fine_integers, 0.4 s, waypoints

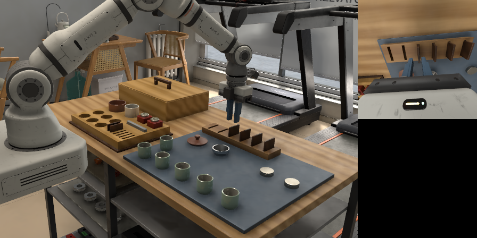R 664 -223 98, -1 0 -100, -2 -100 0, 22. Base. Camera -321 -987 554, 64 68 -35, 73 -68 2
66436,-22260,9824,-31375,384,139,2152,0,0,0

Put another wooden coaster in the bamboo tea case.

66923,-22802,9174,-31388,519,-53,2152,-1,0,0
